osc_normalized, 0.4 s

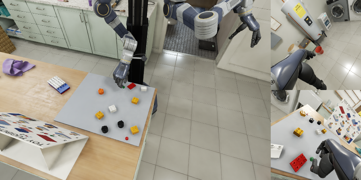R 402 -68 33, 6 -3 -100, 92 -38 6, 9, tips 18 30 106, 18 65 108, 7 43 74, -10 40 66, -21 39 59. L 242 590 260, 0 0 -100, -62 -78 0, 96, tips 15 12 123, 21 -106 124, 4 -106 125, -13 -107 122, -28 -104 102. Base. Camera 1008 10 702, -65 0 -76, -3 100 2

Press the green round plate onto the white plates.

[0.003, 0.004, -0.060, 0.000, 0.000, 0.000, 0.80, 0.000, 0.000, 0.000, 0.000, 0.000, 0.000, 0.000, 0.000, 0.000, 0.000, 0.000, 0.000, 0.000, 0.000, 0.000, 0.000, 0.002, -0.001, 0.000, 0.000, 0.000, -1.00, 0.000, 0.000, 0.000, 0.000, 0.000, 0.000, 0.000, 0.000, 0.000, 0.000, 0.000, 0.000, 0.000, 0.000, 0.000, 0.000, 0.000, 0.000]
